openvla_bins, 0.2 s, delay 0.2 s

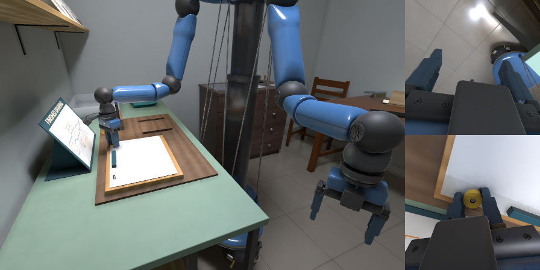R -410 40 946, -1 91 42, 83 24 -51, 31. L 307 198 458, -1 91 41, -80 -26 54, 94. Base. Camera 481, 1 -91 -41

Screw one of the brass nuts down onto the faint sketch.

128 128 128 128 104 117 105 128 128 128 128 128 128 255 128 128 128
